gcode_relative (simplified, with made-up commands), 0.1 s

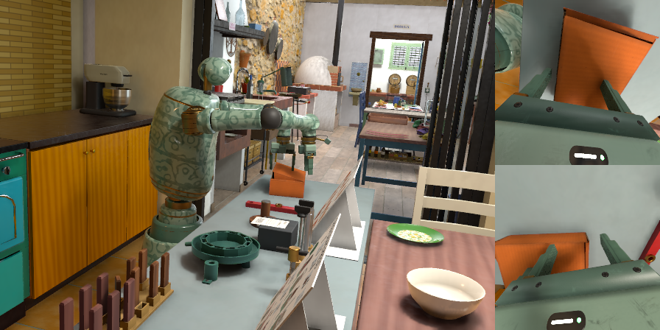R 596 -65 907, 8 -3 -100, 11 -99 4, 82. L 480 60 882, 4 1 -100, 100 -8 3, 93. Base. Camera 412 -2219 1372, -4 98 -21, 100 6 7

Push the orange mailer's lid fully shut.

T1 G91 G1 X1.8 Y-11.6 Z0.6 A-0.4 B-2.6 C2.2 S78.1
T2 G91 G1 X-0.3 Y0.6 Z-3.7 A0.0 B1.6 C0.0 S100.0
